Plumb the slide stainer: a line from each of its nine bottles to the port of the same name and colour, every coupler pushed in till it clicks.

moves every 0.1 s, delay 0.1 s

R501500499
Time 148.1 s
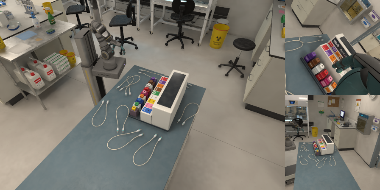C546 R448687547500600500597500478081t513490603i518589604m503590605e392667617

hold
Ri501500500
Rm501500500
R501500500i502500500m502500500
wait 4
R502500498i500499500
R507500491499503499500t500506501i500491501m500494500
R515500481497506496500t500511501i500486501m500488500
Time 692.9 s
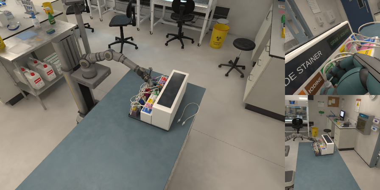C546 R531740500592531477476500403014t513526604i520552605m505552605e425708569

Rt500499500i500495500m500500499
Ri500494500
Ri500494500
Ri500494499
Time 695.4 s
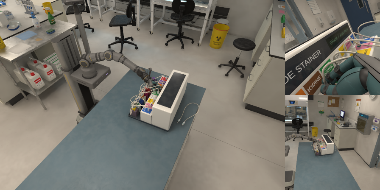C546 R530741500593529477476499403004t516530604i521542606m507550605e426709570

hold
hold
R500507499m498485493
R500499499t499518493i497493497m498492496
R500498499t497500499i499507500m498503499
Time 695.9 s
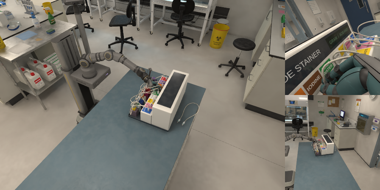C546 R530742501593529477476499403004t516530604i521543606m508550605e426709570

R500498499t497488500i499517500m498510500
R499498499t497486500i500517499m499511500
R498497499t498487500i500517498m499509500
R495496501t499495500i498512498m499504500
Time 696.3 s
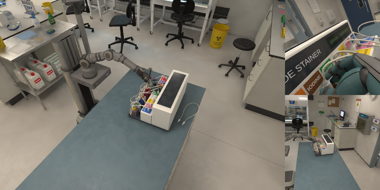C546 R531741501592531478476500403023t513522604i521556606m506558605e425708570

R490494502
R479492504i498504500
R471488506i499501500e489472525
R469489506i500499501e487472526
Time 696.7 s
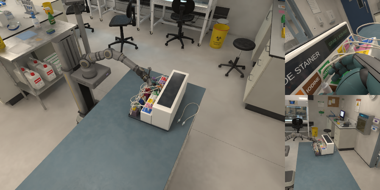C546 R529740501592531477476500403036t512516604i519567604m505562605e424704572

R473490505i500497501e489478521
R482494502501501500500i501497501
R491497501i501497501
Ri501497500
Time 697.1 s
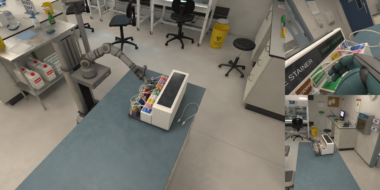C546 R520737503592531478476500403035t512517604i519565605m505562605e420696579

hold
Ri500498500
hold
R496498501t500496500i500504500m500503500
R490496504500500501500i500505500
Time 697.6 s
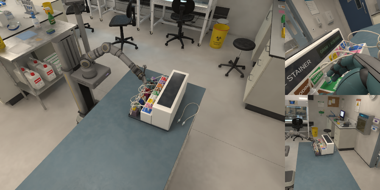C546 R519737503592531477476500403033t512517604i520562605m505562605e420696579

R479492509500500502500i500505500m500503500
R467488515501500503500
R456485520501500504500
R448482524501500505500
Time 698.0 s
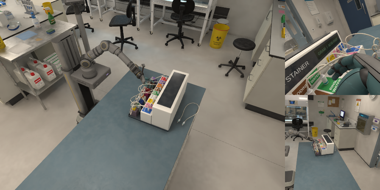C546 R514735506592533477476500403040t512513604i520566605m505565605e417691582

R445481525501500506500
R445481526502500507500
R447482524502500508500i500499500
R451483523503500509500
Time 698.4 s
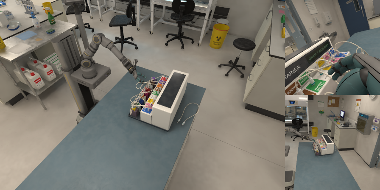C546 R497729514590538478476499403041t512513604i520567605m505566605e402677586

R454484521503500511500
R456484521504500513500
R456483519503500515500
R456482517502500516500
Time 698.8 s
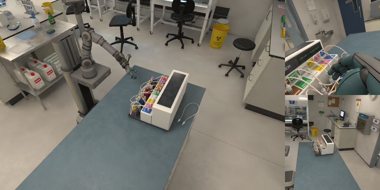C546 R484724520586546478476500403041t512513604i520566605m505566605e383668583

R461481505497498517500
R471481487491496517500
R484482464483492518500
R497486443477489518500
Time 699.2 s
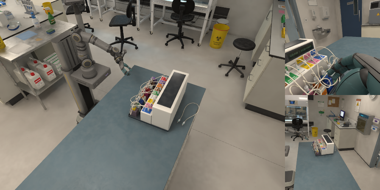C546 R469718524576561479478494403041t512513604i520566605m505566605e366665575

R504490430475486519500
R505494425475483521500
R502498429479482522500
R499502437483482521500
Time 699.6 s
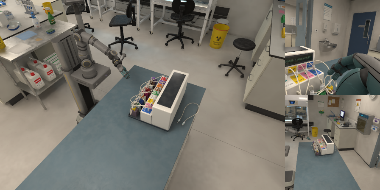C546 R468715505566570472495467406041t512513604i520566605m505566605e372666577

R496505448488485519500
R494507458493487516500
R492507466496490514500
R490506471498491512500
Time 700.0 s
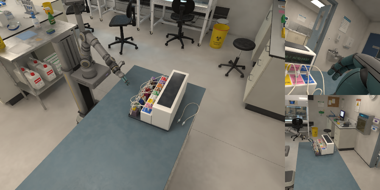C546 R467716488556577471519454413041t512513604i520566605m505566605e383668575

R489504473498491511500
R487503473499491512500
R480501469500489513500
R472499465501487516500
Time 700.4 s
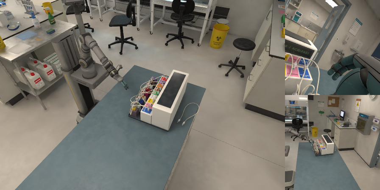C546 R464718478546585474536455418041t512513604i520566605m505566605e382669568

R461496461502484518500
R450491460504483520500
R441485463505483520500
R434478469506485520500
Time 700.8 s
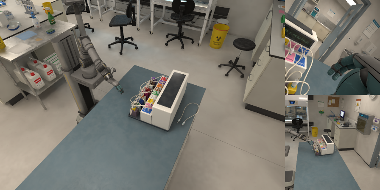C546 R453718467533593482556465425041t512513604i520566605m505566605e381671559

R429470477507487518500
R426464486507489517500
R426460494507491515500
R429458501507493513500
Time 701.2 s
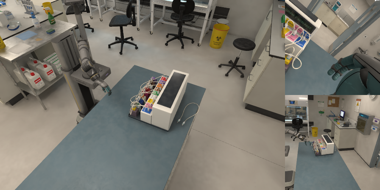C546 R431710458515599492572484433041t512513604i520566605m505566605e379674551

R439462505506496511500
R454469507504497508500
R470480506503499506500
R485489504
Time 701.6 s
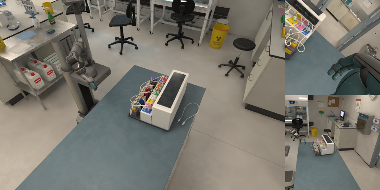C546 R409697459503600499578497437041t512513604i520566605m505566605e375675547

hold
hold
hold
hold
hold
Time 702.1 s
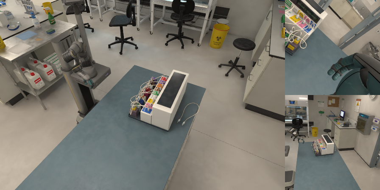C546 R405695460500600500578500437041t512513604i520566605m505566605e374676546

R502500500
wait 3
R501500500
hold
hold
B499502500
B497508500
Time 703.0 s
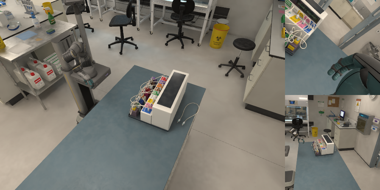C546 R406695460500600500578500437041t512513604i520566605m505566605e374676546

B495518500
B492529500
B489539500
B486548500
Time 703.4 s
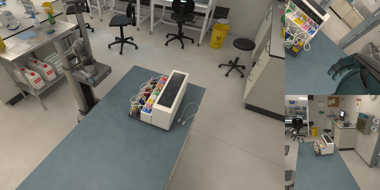C546 R408695468500600501578501437041t512513604i520566605m505566605e375676552

B484555500
B482561500
B481566500
B480570500
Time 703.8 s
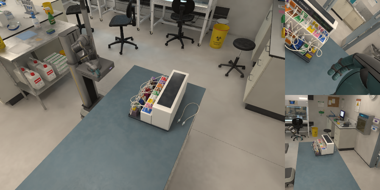C546 R413695490500600500578501437041t512513604i520566605m505566605e380676573

B479572500
B479572501
B479571501
B480569500
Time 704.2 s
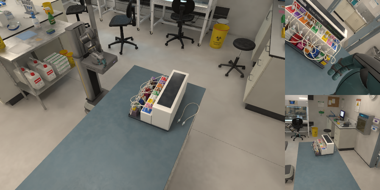C546 R419695520500600500578500438041t512513604i520566605m505566605e387676602

B482565500
B483559500
B485552500
B487544500
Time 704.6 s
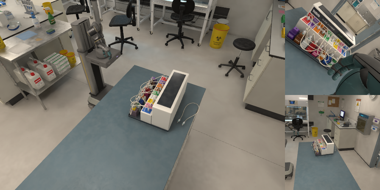C546 R426695545500600500578500438041t512513604i520566605m505566605e393676628

B490535500
B493525500
B496515500
B498507499
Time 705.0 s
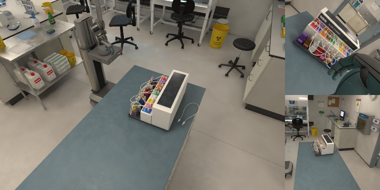C546 R428694559500600500578500438041t512513604i520566605m505566605e396676644

B500505495
B500508489
B500514481
B500521473
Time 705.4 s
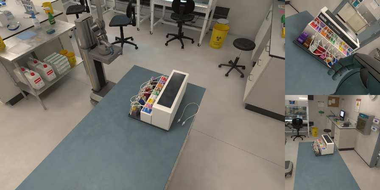C546 R427695559500600500577501436041t512513604i520566605m505566605e397676646

B501527466
B501532460
B502537453
B502542446
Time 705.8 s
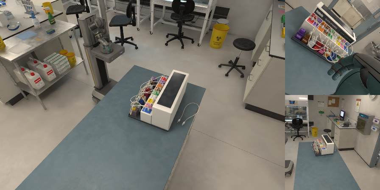C546 R420695564500600500570500429041t512513604i520566605m505566605e398676652

B503547440
B503551435
B504555429
B504559425
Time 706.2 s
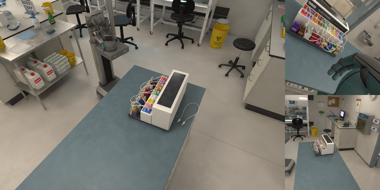C546 R410695574500600500557500418041t512513604i520566605m505566605e402676664

B504562420
B505565417
B505567413
B506569411
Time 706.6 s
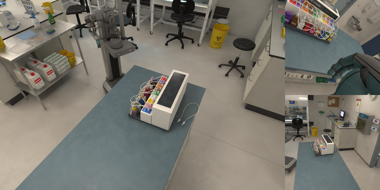C546 R399695587500600500541500409041t512513604i520566605m505566605e411676678

B506570409
B506572408
B506572407
B506572407
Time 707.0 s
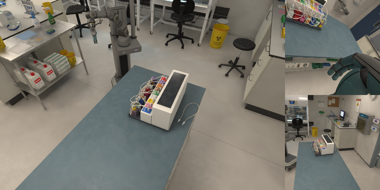C546 R390695606500600500517500401041t512513604i520566605m505566605e424676692

B506572408
B506572409
B506570410
B506568412
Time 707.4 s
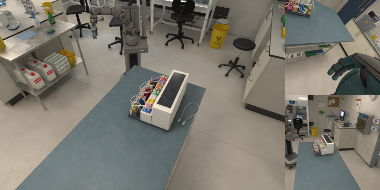C546 R387694631500600500488500401041t512513604i520566605m505566605e441676702

B505566415
B505564418
B504560422
B504557427
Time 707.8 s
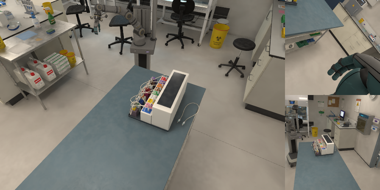C546 R389694650500600500466500406041t512513604i520566605m505566605e458676707

B503553432
B503549437
B502544443
B502540449
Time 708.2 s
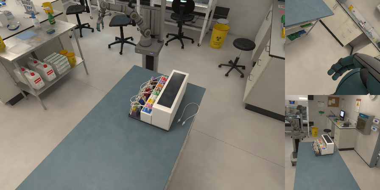C546 R393694665500600500449500414041t512513604i520566605m505566605e472676709

B501535456
B501529462
B501523469
B501518476
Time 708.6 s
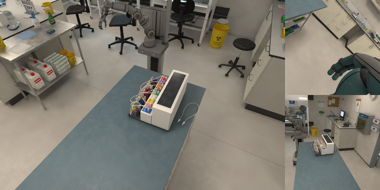C546 R398694674500600500439500421041t512513604i520566605m505566605e482676708

B500513484
B500507492
B500504498
B500506500
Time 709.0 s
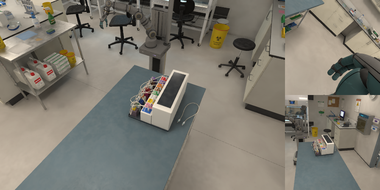C546 R400694677500600500436500423041t512513604i520566605m505566605e486676708

B500512500
B500519500
B500526500
B500532500
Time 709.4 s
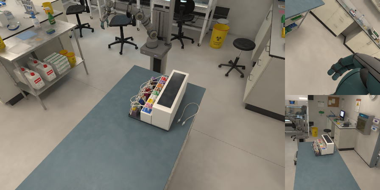C546 R403695675500600500436500423041t512513604i520566605m505566605e489676705

B500538500
B500544500
B500550500
B500555500
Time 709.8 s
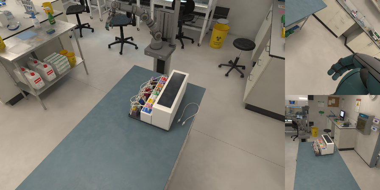C546 R417695667500600500436500423041t512513604i520566605m505566605e502676698

B500560500
B500564500
B500568500
B500571500
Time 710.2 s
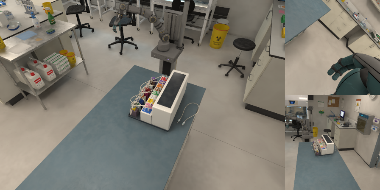C546 R435695657500600500436500423041t512513604i520566605m505566605e522676687

B500574500
B500577500
B500579500
B500580499
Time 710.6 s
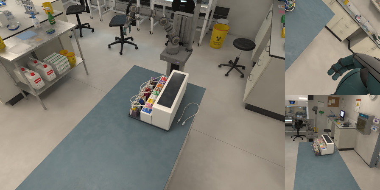C546 R460695642500600500436500423041t512513604i520566605m505566605e547676672

B500581499
B500581500
B500581500
B500580500
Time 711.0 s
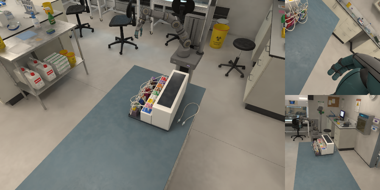C546 R491695624500600500436500423041t512513604i520566605m505566605e574676656

B500579500
B500577500
B500574500
B500571500
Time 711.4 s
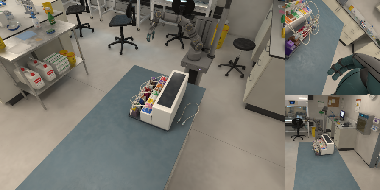C546 R518695608500600500436500423041t512513604i520566605m505566605e602676640

B500568500
B500564500
B500559500
B500554500
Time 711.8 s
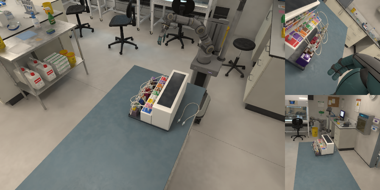C546 R541695595500600500436500423041t512513604i520566605m505566605e625676627

B500550499
B500544500
B500538500
B500531500
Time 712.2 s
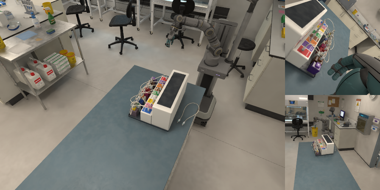C546 R558694585500600500436500423041t512513604i520566605m505566605e643676616

B500525500
B500519500
B500513500
hold
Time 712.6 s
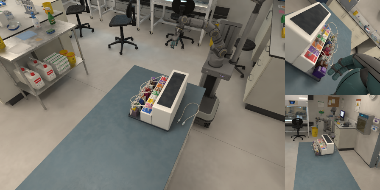C546 R566695581500600500436500423041t512513604i520566605m505566605e652676611

B500504497
B500507491
B500513484
B501520476
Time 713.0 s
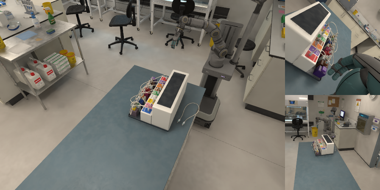C546 R567695582501600500435501424041t512513604i520566605m505566605e654676610

B501526469
B501532461
B501537455
B502543448
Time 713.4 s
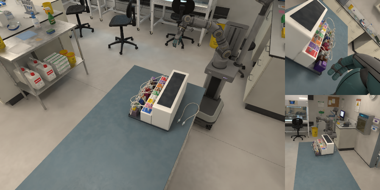C546 R572695588500600500428500430041t512513604i520566605m505566605e660676608

B503548442
B503552436
B504556431
B504561426
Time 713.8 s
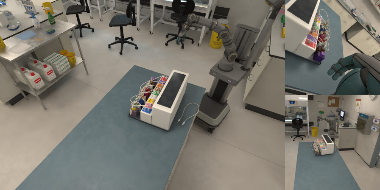C546 R582695597500600500418500443041t512513604i520566605m505566605e672676604

B505565421
B505568417
B505570414
B505572412
